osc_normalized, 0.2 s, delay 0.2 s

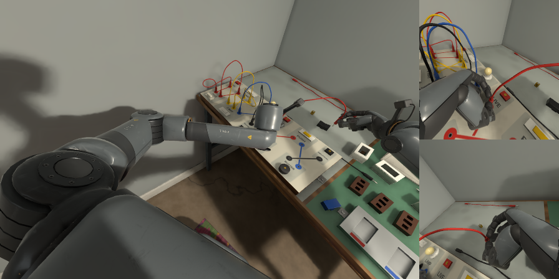R 703 -187 915, 15 79 -60, 93 -31 -19, 0, tips 18 34 108, 25 55 109, 6 45 63, -14 43 56. L 653 2 866, 39 -54 -75, -73 -68 11, 0, tips 17 -34 108, 25 -56 108, 6 -45 64, -14 -43 56. Base. Head 28 52. Camera 116 35 1332, 54 29 -79, 47 -88 0

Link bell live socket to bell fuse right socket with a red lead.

[0.000, 0.000, 0.000, 0.000, 0.000, 0.000, 0.99, 0.000, 0.000, 0.000, 0.000, 0.000, 0.000, 0.000, 0.000, 0.000, 0.000, 0.000, 0.000, -0.001, 0.007, 0.032, 0.165, 0.104, 0.015, 0.89, 0.000, 0.009, 0.000, 0.000, -0.009, 0.000, 0.000, 0.006, 0.031, -0.001, 0.007, 0.031, 0.000, 0.000, 0.000, 0.000, 0.000]
